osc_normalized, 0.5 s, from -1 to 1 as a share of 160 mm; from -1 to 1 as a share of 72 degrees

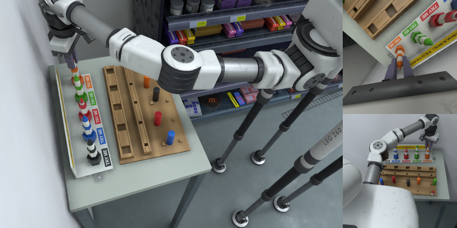R 839 -281 113, -1 1 -100, 42 91 0, 16. Base. Camera 787 392 776, -25 -51 -82, -95 28 11

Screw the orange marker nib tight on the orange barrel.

[0.000, 0.000, -0.001, 0.001, -0.001, 0.150, 0.44, 0.000, 0.000, 0.000]
